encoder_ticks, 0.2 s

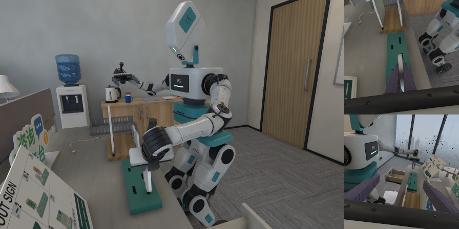R joints 14 71 17 92 -31 101 -59, 350 -323 1104, -1 97 -24, 100 0 -4, 128. L joints 63 46 -42 39 -77 111 -106, 508 364 852, -13 -73 -67, -98 18 0, 9. Torso joints 286. Base. Camera 729 978 1208, -46 -85 -24, -88 48 -2
2207,2851,2240,3096,1698,3197,1381,128,2769,2574,1570,2491,1170,3305,838,9,286,0,0,2048

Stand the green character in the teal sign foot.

2207,2850,2241,3096,1698,3197,1381,128,2758,2575,1570,2495,1172,3299,834,0,286,0,0,2048
